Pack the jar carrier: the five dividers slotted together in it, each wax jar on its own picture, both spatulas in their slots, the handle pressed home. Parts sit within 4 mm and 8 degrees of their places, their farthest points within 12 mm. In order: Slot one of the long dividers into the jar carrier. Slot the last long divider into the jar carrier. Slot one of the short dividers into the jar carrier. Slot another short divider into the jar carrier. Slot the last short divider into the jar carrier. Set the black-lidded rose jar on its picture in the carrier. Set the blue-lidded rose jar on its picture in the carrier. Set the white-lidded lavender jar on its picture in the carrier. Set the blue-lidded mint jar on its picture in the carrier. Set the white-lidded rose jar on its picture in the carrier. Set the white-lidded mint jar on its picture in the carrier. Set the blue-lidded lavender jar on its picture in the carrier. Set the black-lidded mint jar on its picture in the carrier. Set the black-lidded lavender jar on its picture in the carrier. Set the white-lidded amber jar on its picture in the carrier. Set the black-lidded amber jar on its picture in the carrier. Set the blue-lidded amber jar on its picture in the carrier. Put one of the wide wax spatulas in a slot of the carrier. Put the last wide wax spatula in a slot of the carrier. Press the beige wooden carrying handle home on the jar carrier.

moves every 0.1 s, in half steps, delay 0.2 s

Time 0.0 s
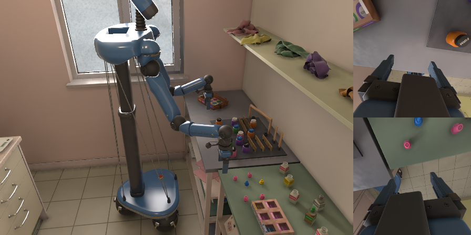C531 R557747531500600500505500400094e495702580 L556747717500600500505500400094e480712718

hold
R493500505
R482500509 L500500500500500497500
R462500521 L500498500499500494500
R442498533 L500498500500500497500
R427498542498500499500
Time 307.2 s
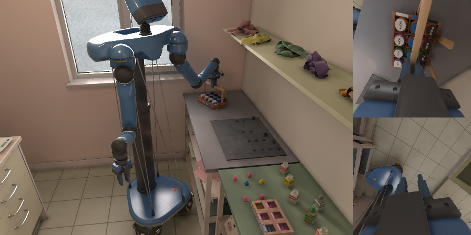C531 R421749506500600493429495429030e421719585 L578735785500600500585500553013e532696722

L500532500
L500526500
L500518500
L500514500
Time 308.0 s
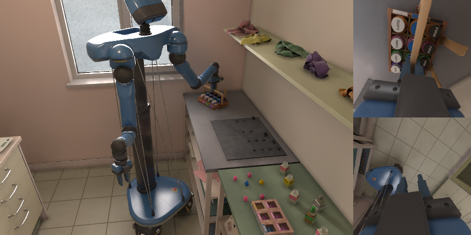C531 R421749506500600493429495429030e421719585 L577744785500600500585500553013e531697721

L500526500
hold
hold
L500516500
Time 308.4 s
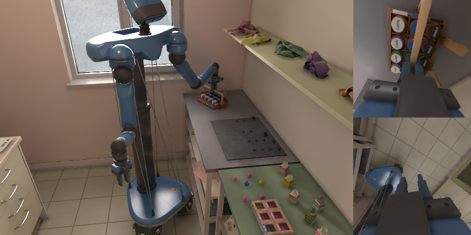C531 R421750506500600493429495429030e421719585 L577744785501600500585499553013e531697721

L500508500
L500502500
L500496500
L500494500
hold
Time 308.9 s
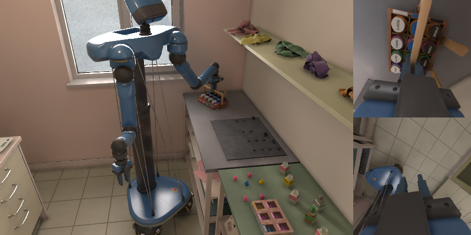C531 R421749506500600493429495429030e421719585 L577744785500600500585500553013e531698721

hold
L502496501
L502500501500500500521
hold
hold
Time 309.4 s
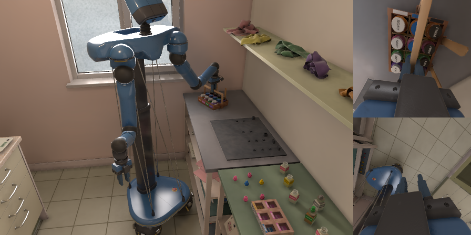C531 R421749506500600493429495429030e421719585 L577744785500600500585500553013e531698720

hold
hold
hold
hold
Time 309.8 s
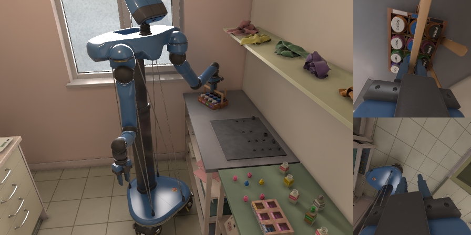C531 R421749506500600493429495429030e421719585 L578744785500600500585500553030e531697721

hold
L497484500
L498468499500500500526
L498450499
L495438493503500497500
